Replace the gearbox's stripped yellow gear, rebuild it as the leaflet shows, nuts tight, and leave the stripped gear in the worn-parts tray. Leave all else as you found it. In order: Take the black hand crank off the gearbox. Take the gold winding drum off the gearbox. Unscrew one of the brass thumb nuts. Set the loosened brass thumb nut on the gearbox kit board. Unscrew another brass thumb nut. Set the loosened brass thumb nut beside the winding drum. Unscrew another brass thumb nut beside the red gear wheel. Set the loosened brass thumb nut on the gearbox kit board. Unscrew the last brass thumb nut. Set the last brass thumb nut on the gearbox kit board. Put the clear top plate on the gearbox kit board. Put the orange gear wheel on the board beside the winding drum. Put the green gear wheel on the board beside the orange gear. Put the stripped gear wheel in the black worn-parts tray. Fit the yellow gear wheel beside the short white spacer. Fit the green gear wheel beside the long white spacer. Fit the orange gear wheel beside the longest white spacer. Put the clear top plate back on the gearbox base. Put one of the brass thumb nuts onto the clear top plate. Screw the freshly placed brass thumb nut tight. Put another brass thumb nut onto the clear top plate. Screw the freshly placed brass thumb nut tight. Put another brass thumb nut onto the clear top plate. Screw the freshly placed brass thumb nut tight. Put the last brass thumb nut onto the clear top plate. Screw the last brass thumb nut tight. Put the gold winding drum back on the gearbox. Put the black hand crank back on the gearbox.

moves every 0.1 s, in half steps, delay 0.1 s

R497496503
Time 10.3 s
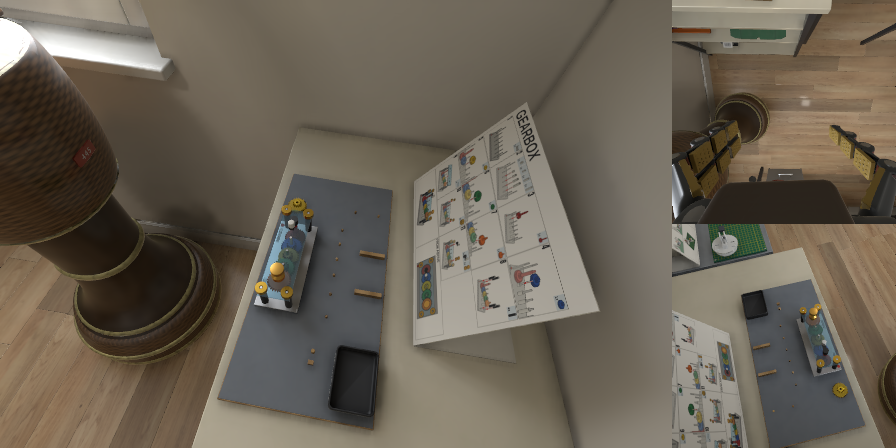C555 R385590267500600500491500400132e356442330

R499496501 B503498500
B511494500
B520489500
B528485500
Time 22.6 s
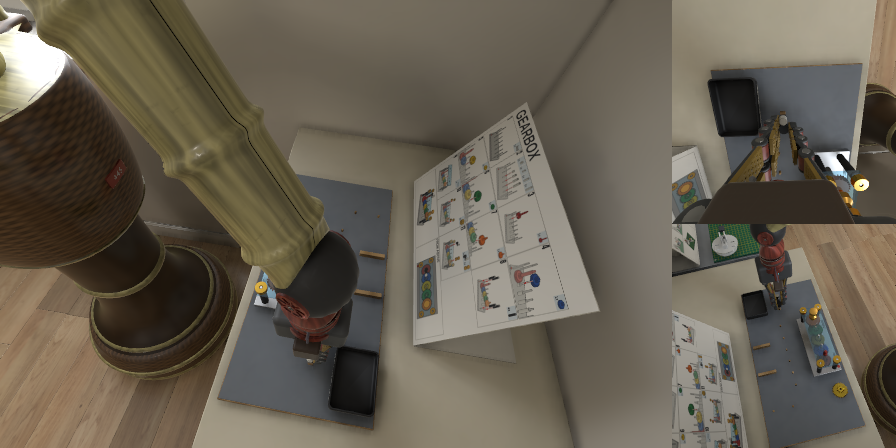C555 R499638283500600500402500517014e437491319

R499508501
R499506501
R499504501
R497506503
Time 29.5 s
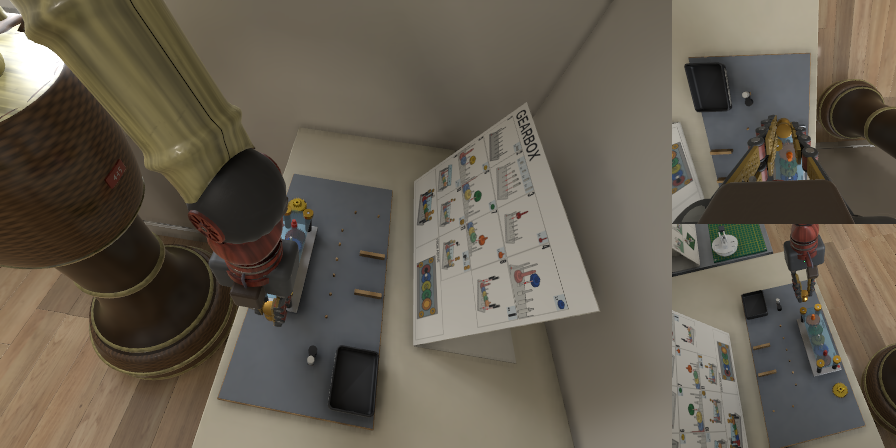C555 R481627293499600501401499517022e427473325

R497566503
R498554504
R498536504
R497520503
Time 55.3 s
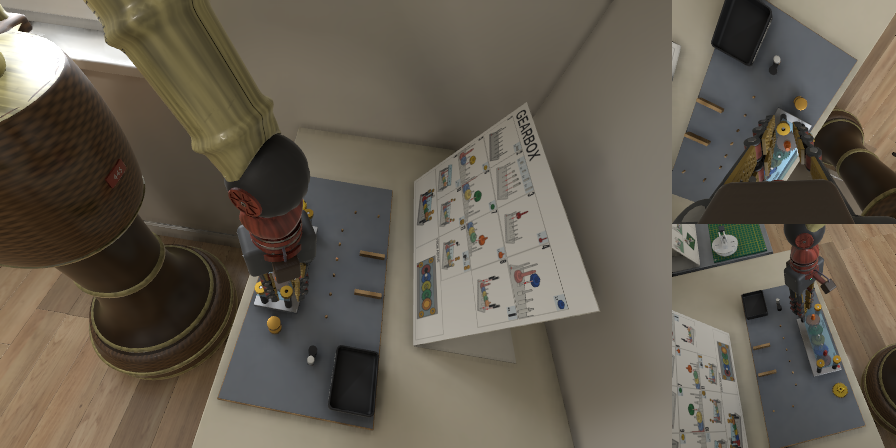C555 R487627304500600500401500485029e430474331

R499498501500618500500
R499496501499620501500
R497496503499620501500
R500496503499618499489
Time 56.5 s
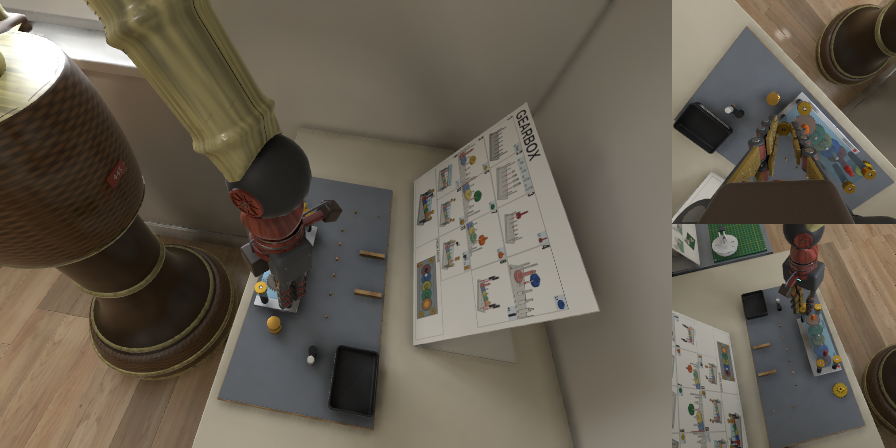C555 R487627304500600500423500564021e430474331

R499496501501382499500
R499496501500382500500
R499496501500382500500
R497496503500382500515
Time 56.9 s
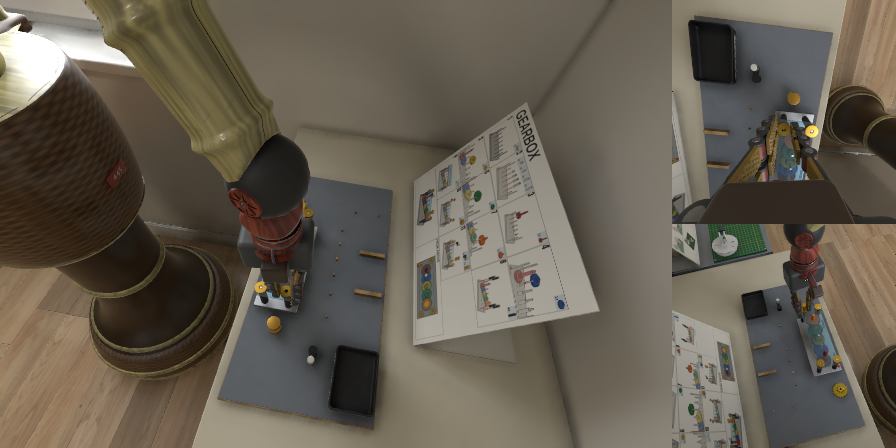C555 R487627304500600500402500480020e429474331

R497496503500382500508
R497496503500398500500
R499496501500480500500
R499496501500568500500
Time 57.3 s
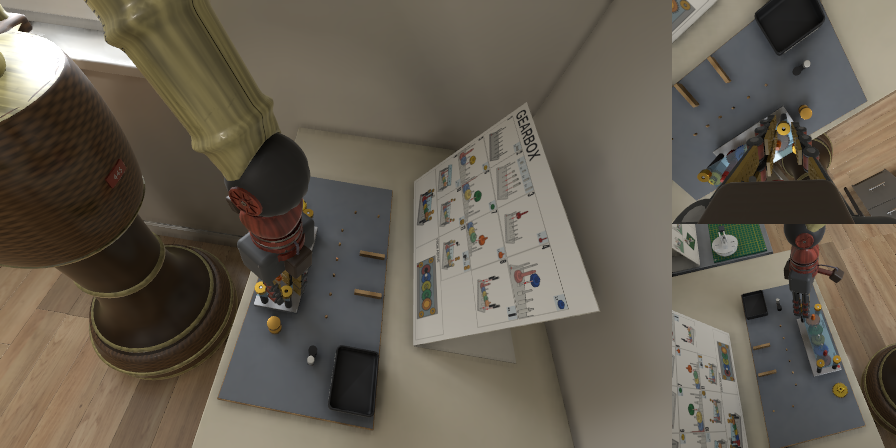C555 R487627304500600500442500419031e429474332

R499498501500610500500
R499498501500620500482
R499496501500620500500
R499496501500602500500
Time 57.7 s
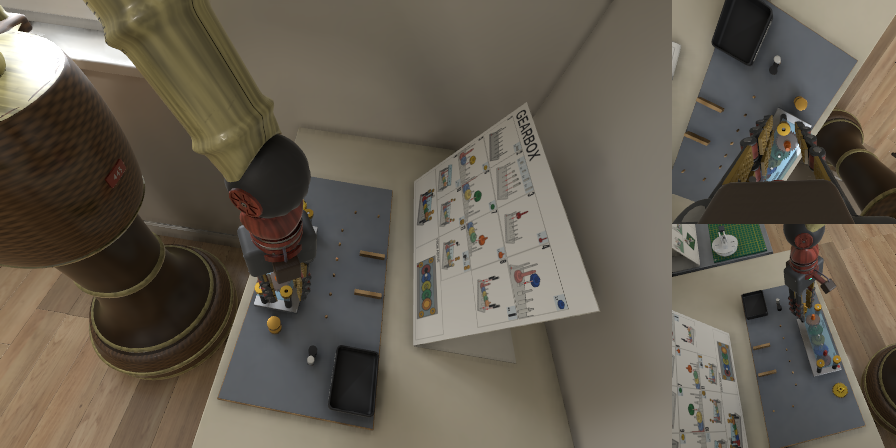C555 R487627304500600500401500486033e429474331

R499496501500520500500
R497496503500430500492
R497496503500388500500
R497496503500382500500
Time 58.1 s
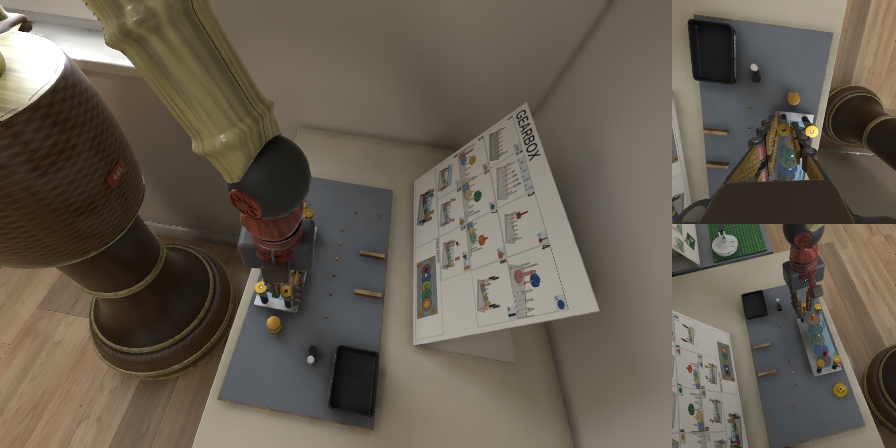C555 R487627304500600500402500480021e429474331

R497496503500382500492
R497496503501388499500
R497496503500430500500
R497496503500476500504
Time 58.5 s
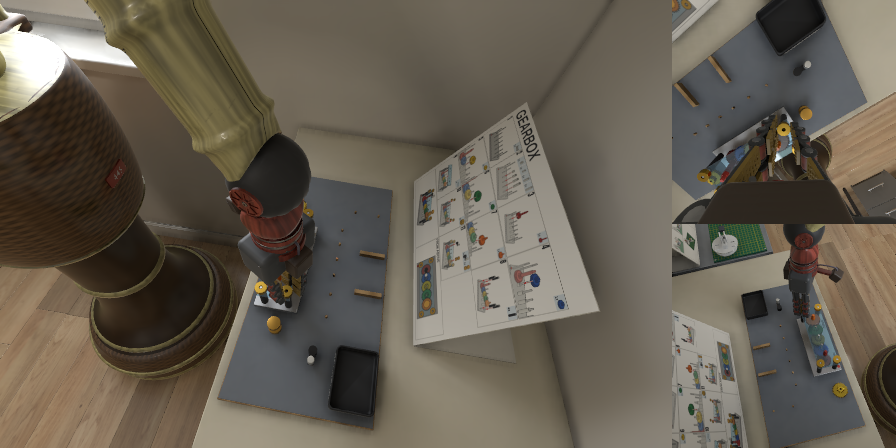C555 R487627304500600500448500414020e429474331

hold
hold
hold
hold
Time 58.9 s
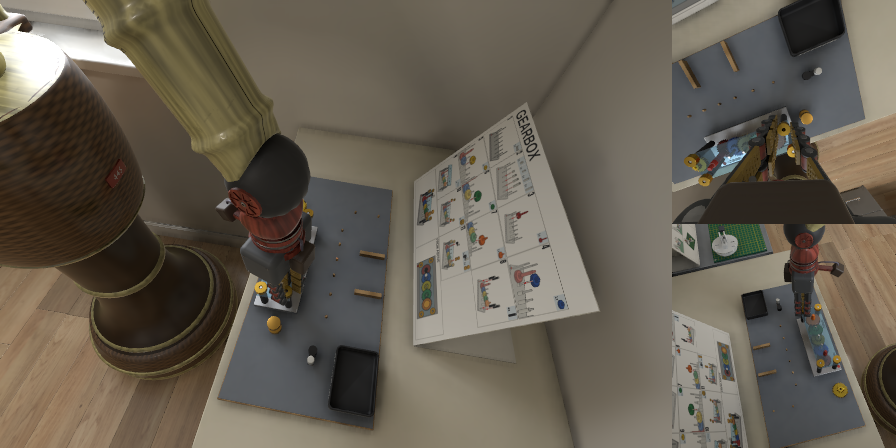C555 R487627304500600500452500412020e429474331

hold
hold
R497494503
R497492503
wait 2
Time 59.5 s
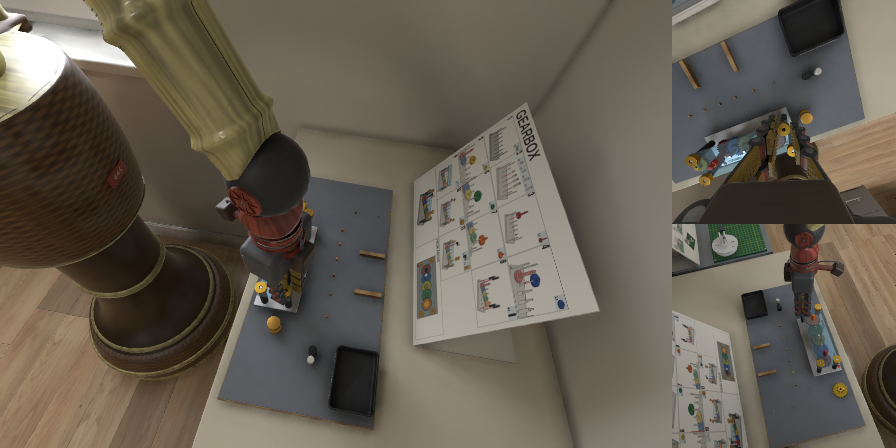C555 R487627304500600500452500412020e429474332

hold
R497484503
R497472503
R500458503500498500500
R506454500500494500500
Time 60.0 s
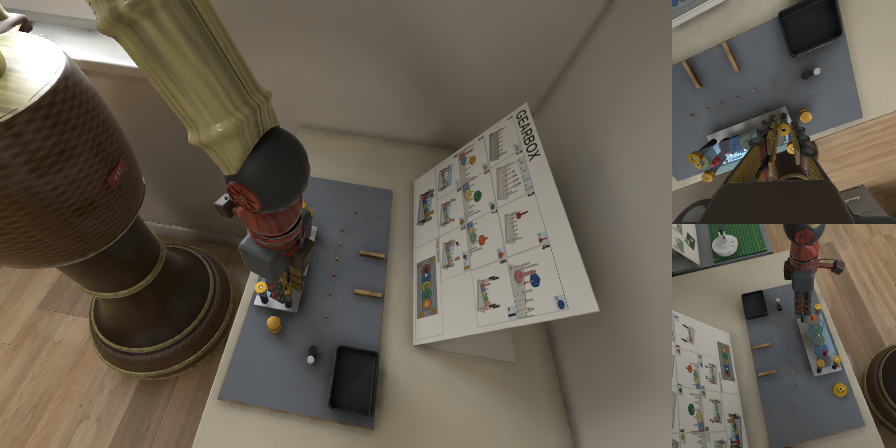C555 R486623304500600500452500412020e427470332

R524474497500482500500
R543504494500472500500
R550536493500466500500
R548554494500466500500
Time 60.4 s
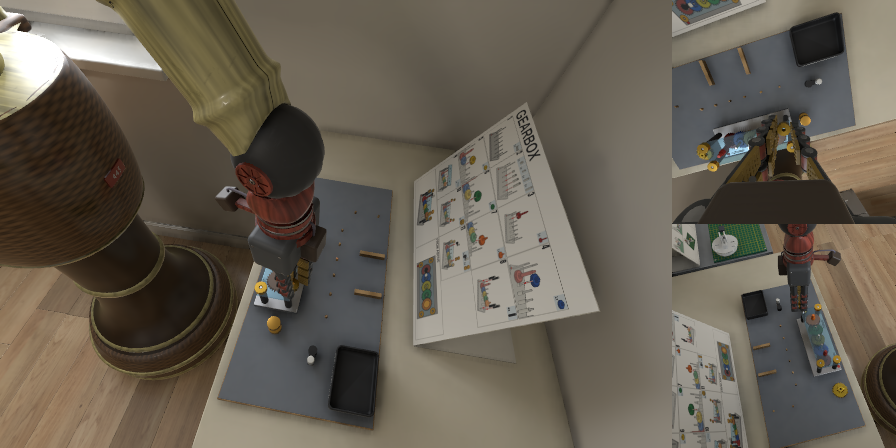C555 R493621303500600500466500406020e431475332

R527566497499478499500
R510568499499490496500
R499564501
R496552501499500499500
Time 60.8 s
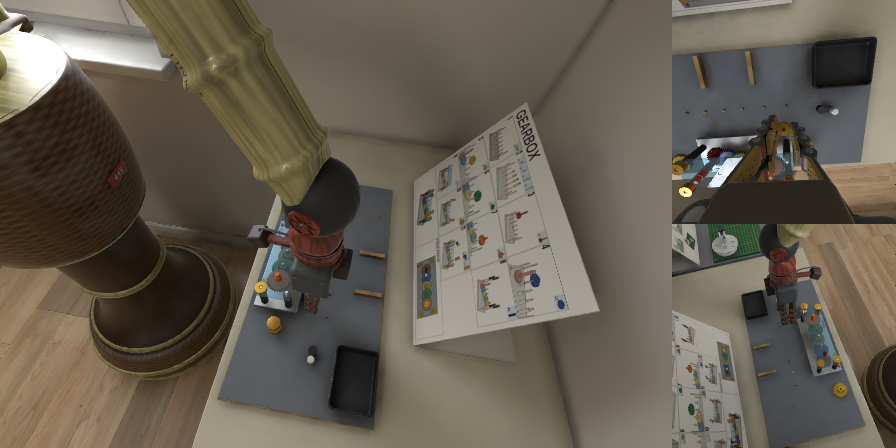C555 R499636302499600500480500402020e438487330

R496536501
R499522501
R499508501
hold
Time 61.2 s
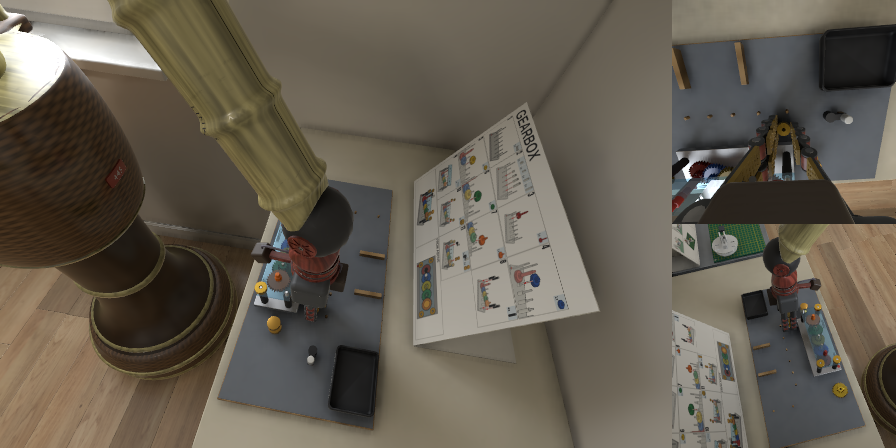C555 R499644302500600500480500402020e440492329

hold
R497498503500500500514
R497498503500500500508
hold
hold
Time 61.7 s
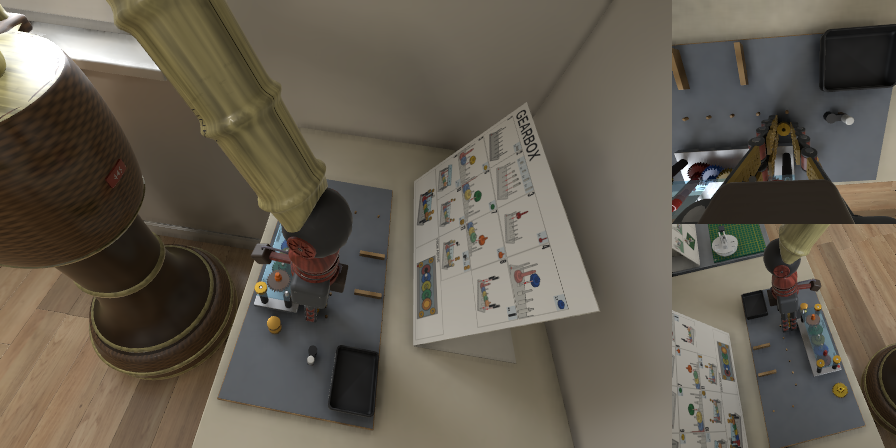C555 R499644302500600500480500402020e440492329

hold
hold
hold
hold
R499486501
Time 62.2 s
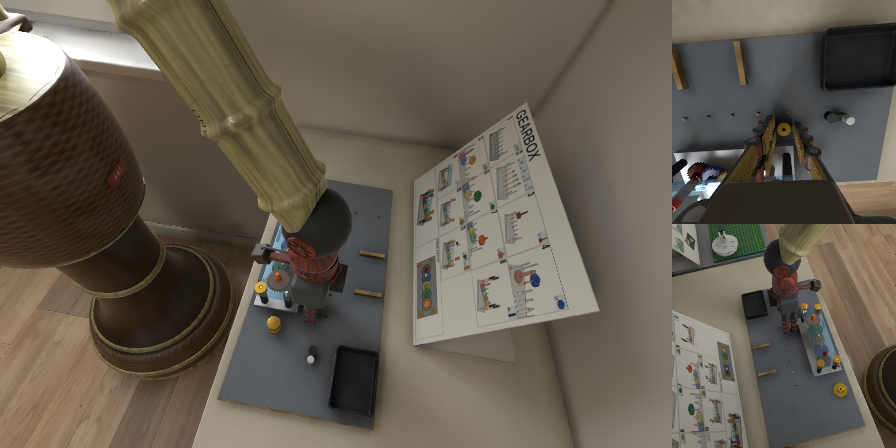C555 R499644302500600500480500402028e440492329

R499472501
R499454501
R497440503
R499430501
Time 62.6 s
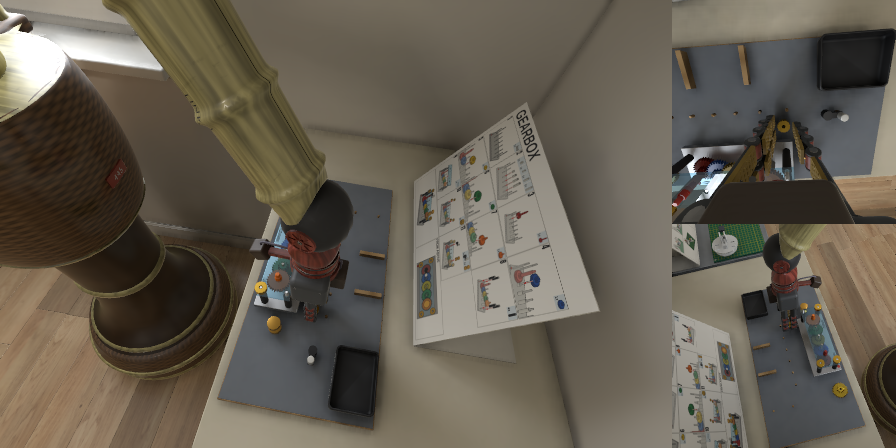C555 R499637302500600500480500402028e437485330

R499430501
R487440504501494501500
R471452507500488500500
R447472510500480500500
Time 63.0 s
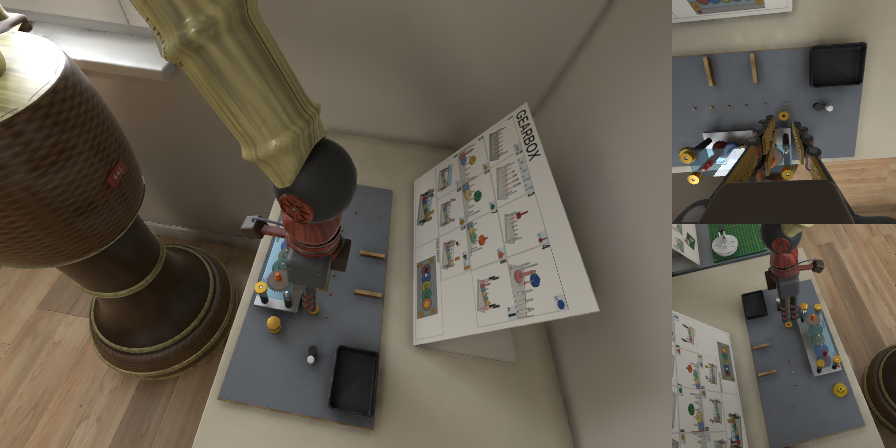C555 R497624302500600500483500401028e432475332

R427486514500476500500
R418494517501474501500
R424494514501474501500
R443498511501480501500
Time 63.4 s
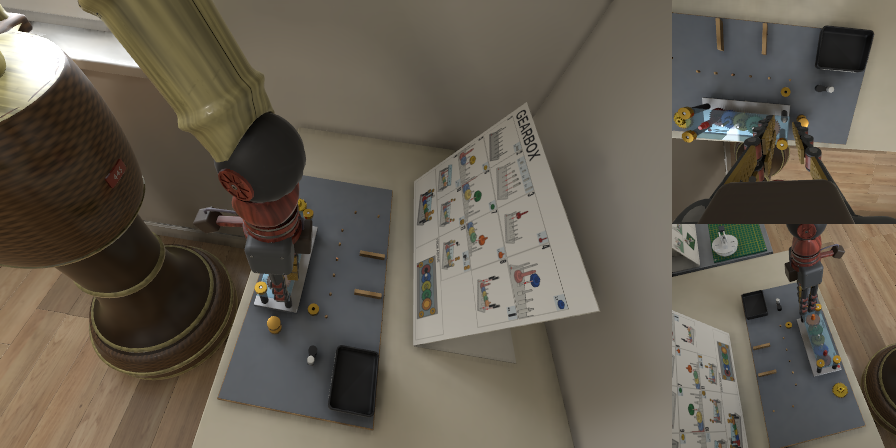C555 R482622305500600500501500400028e424468333

R464498508499486501500
R486498505499492501500
R496496504
hold
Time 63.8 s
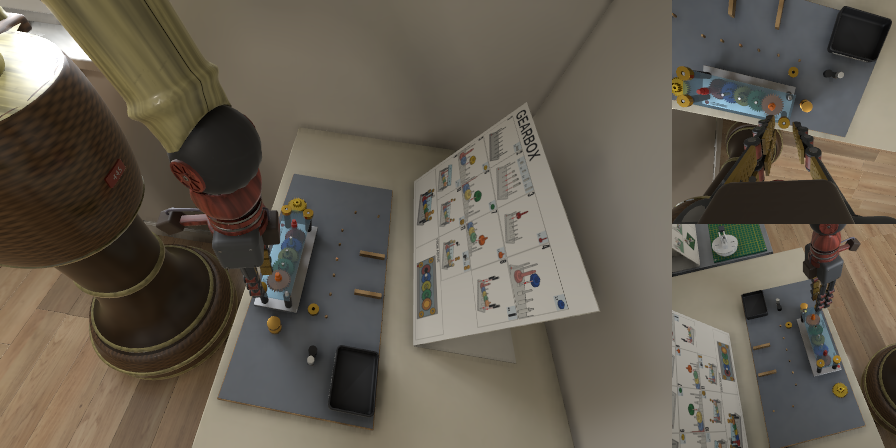C555 R475622306500600500510500401028e422466333

hold
hold
hold
hold
R500504500
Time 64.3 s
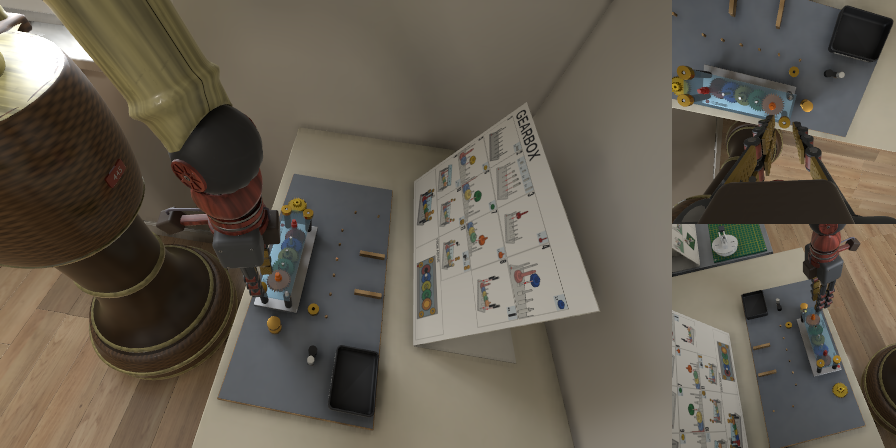C555 R475622306500600500510500401028e422466333

R500510500
R499518501
R499520501
R499518501
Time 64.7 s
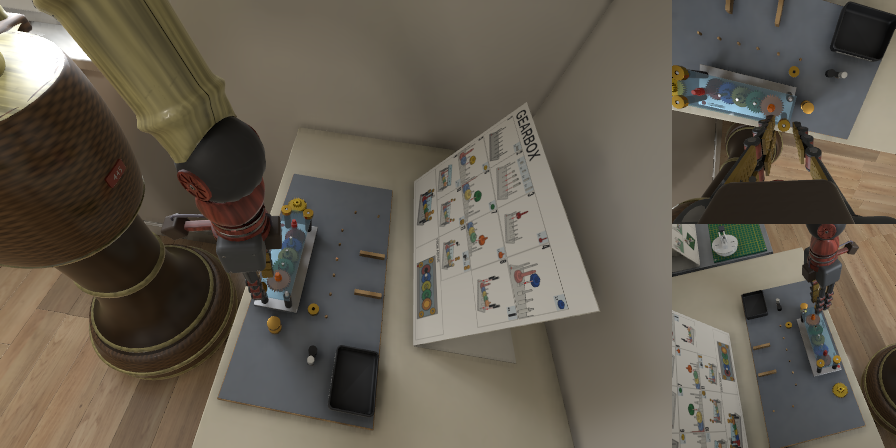C555 R476626306500600500510500401028e424469332

R499512501500500500486
hold
R497498503
hold
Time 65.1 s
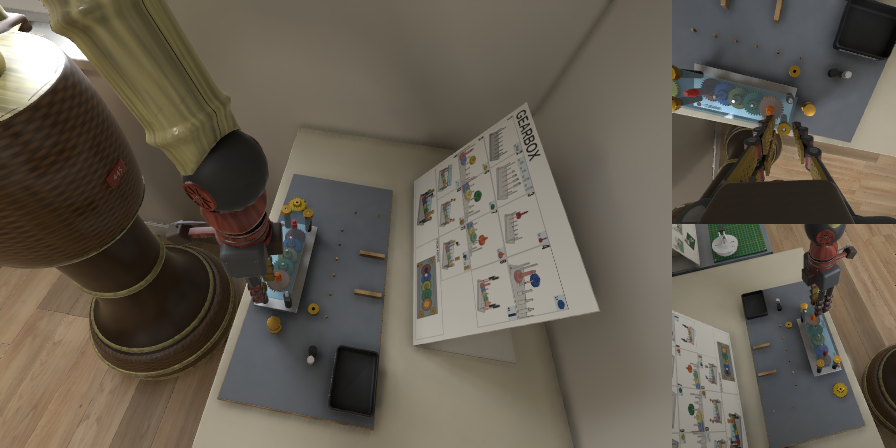C555 R476628306499600500510500401028e425470332

hold
hold
hold
hold
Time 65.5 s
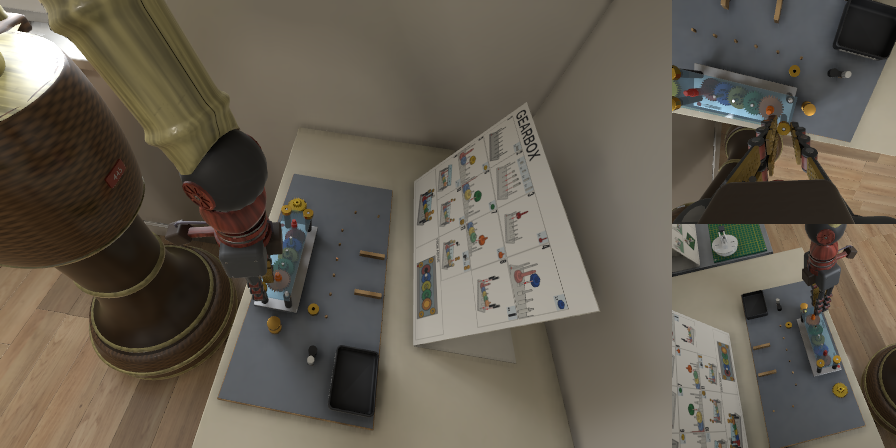C555 R476628306499600500510500401020e425470332

R499498501500500500492
hold
R499498501500500500504
hold
hold
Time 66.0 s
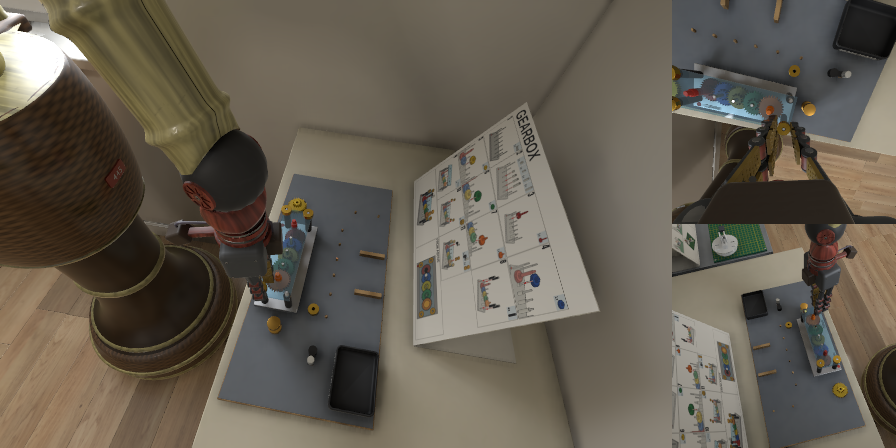C555 R476628306499600500510500401020e425471332

hold
hold
hold
R499496501501452499500
R499496501501402499500
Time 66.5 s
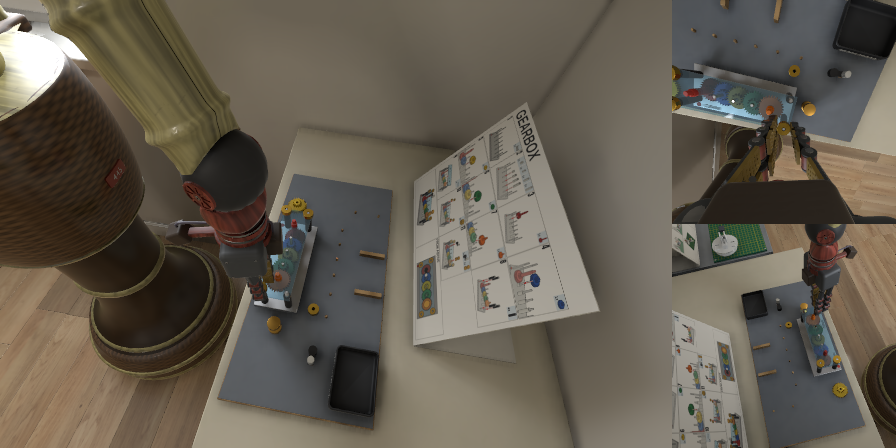C555 R476628306499600500514500401020e425470331

R497496503500384500500
R497496503500382500507
R497496503501382499500
R497496503501382499500
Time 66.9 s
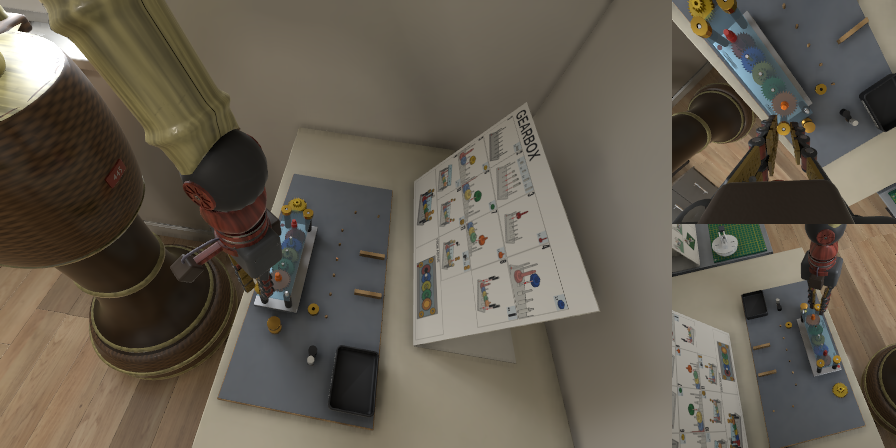C555 R476628306500600500585500447020e425470332

R497496503500384500500
R497496503500384500515
R499496501500382500508
R499496501500398500500
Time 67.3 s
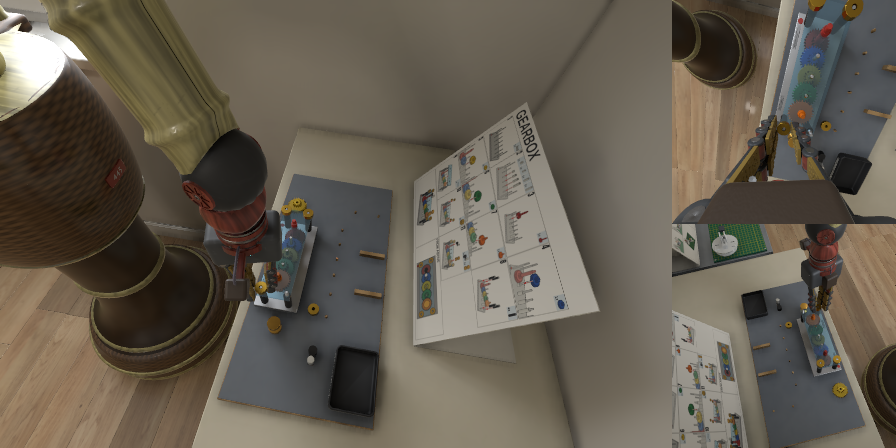C555 R475628306500600500595500532027e425470332

R499498501500482500500
R499498501500570500500
R499496501499610499500
R499496501499616499500
